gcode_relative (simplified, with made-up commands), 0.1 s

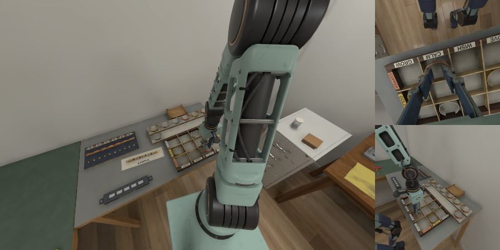R 338 -95 58, -2 0 -100, -19 98 0, 34. Camera -5 114 683, 64 -17 -75, -26 -96 0

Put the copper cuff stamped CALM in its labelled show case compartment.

G91 G1 X-0.1 Y0.0 Z-6.6 A0.0 B0.0 C0.0 S33.8
